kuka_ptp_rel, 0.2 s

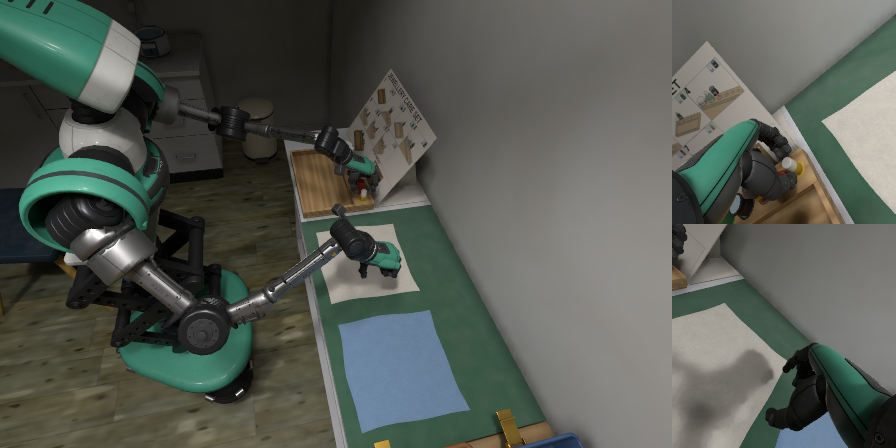R joints 46 36 -23 89 38 -76 12, 623 -272 97, 0 -1 -100, 99 12 0, 39, tips 15 9 124, 15 82 126, 6 44 75, -10 40 66, -22 39 60. L joints 63 13 -51 72 22 -70 41, 670 37 81, 8 -2 -100, -100 5 -8, 29, tips 15 -25 124, 23 -69 126, 6 -69 126, -10 -42 60, -22 -40 54. Torso joints 241. Base. Camera 373 -729 863, 18 62 -76, 98 -22 5

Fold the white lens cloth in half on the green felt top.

R: PTP_REL {A1 -0.97, A2 -0.36, A3 -0.31, A4 -0.91, A5 -0.56, A6 1.73, A7 -0.20}
R: GRIP(23.8)
R: SET_thumb({thumb_x 0.5, thumb_y 5.8, thumb_z -0.4})
R: SET_index({index_x 0.5, index_y -5.9, index_z -0.5})
R: SET_middle({middle_x -0.2, middle_y 0.5, middle_z -1.0})
R: SET_little({little_x 0.3, little_y -0.1, little_z -1.0})
L: PTP_REL {A1 1.82, A2 -2.49, A3 -0.06, A4 0.71, A5 0.62, A6 -3.84, A7 -0.09}
L: GRIP(30.5)
L: SET_middle({middle_x 1.0, middle_y 0.7, middle_z 0.1})
L: SET_ring({ring_x -0.3, ring_y -0.7, ring_z 1.5})
L: SET_little({little_x 0.7, little_y 1.0, little_z 2.0})
